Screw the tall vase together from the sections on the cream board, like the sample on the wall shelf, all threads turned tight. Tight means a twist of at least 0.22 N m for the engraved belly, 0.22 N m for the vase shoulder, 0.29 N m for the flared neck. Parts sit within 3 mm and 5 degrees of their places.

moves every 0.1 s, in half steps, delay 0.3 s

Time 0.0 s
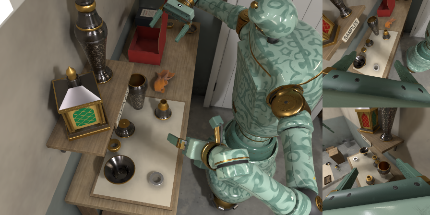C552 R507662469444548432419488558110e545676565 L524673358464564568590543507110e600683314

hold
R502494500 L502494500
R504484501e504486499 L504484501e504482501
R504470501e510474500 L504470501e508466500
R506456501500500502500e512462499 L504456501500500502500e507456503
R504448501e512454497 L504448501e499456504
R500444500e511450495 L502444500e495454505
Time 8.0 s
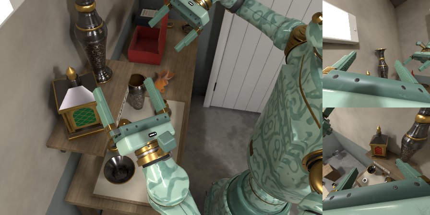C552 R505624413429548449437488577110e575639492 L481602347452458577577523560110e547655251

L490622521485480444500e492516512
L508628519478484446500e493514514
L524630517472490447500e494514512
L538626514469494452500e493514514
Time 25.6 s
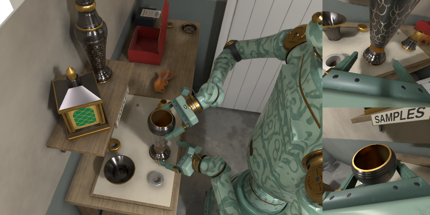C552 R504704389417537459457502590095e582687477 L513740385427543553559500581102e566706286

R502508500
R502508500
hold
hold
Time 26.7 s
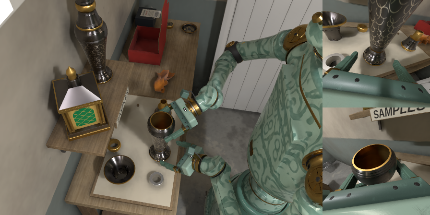C552 R504707389416537459457501590095e583688476 L513740385427543553559500581102e566706286

R502496502
R505488503
R511480504
R516470507
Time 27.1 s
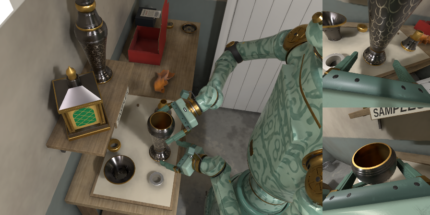C552 R504708389417537459457501590109e583688476 L513740385427543553559500581102e566706286

R521460510503500497500
R523454511509498494500
R523458509516494488500
R518466506526492480500
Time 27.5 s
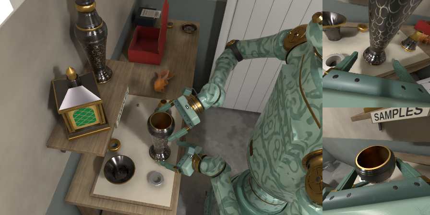C552 R507703391417537459457501590109e583686479 L513740385427543553559500581102e566706286

R511476502535488474500
R503484495542484466500
R498490492543480462500
R496490491542478460500
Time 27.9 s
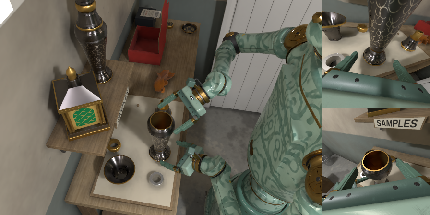C552 R511695393423552462452493588109e575676481 L513740385427543553559500581102e566706286

R496490491540476458500
R496488493537474457500
R495488495535474455500
R493488495533474454500
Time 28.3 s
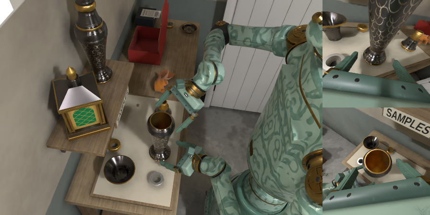C552 R510693391446580473437482575109e559659473 L513740385427543553559500581102e566706286

R491490496527474455500
R491492498522478460500
R494496499518482469500
R494498499512488479500
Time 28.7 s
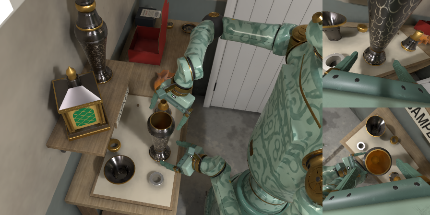C552 R508691391478597489419488557109e548645461 L513740385427543553559500581102e566706286

R496500501506494488500
hold
hold
hold
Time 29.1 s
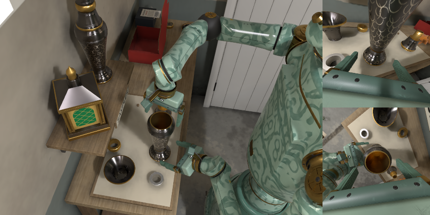C552 R506690391499600499411500546109e545641452 L513740385427543553559500581102e566706286

hold
hold
R500502500500492500500 L497502503
R500506500500484500500 L489506507
R500510498500476500500 L482510510
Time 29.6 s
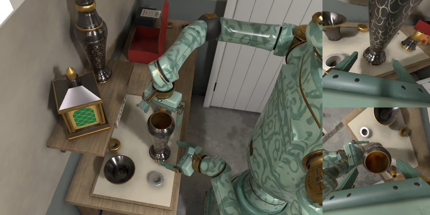C552 R506690391500600499411500546109e545641452 L513740385427543553559500581102e566706286

R498516498500472500500 L475514516
R498522498500472500500 L472518521
R498528500502476500500 L470520521
R500530500500486502500 L473516518
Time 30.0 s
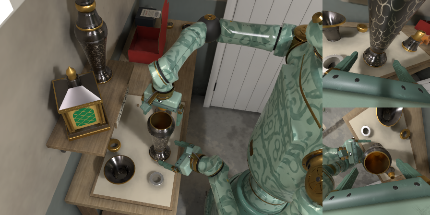C552 R506692391500600499407500536109e545643452 L511741387427543553559500581102e565706287

R500532500 L479510515
R502528500 L488506511
R502524500500500500500 L493504506
R502518500
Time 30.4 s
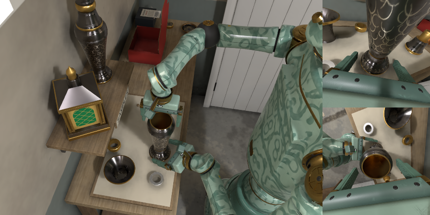C552 R505698390500600499402500520109e545650451 L504745391427543553559499581102e561706294

R500512500
R500506500
hold
hold
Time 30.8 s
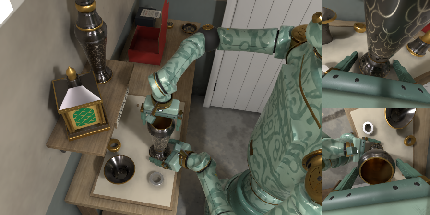C552 R505703390500600499402500520109e546653451 L502746392427543553559499581102e561706295

R502498500500500500485 L500500500500500500468
hold
hold
hold
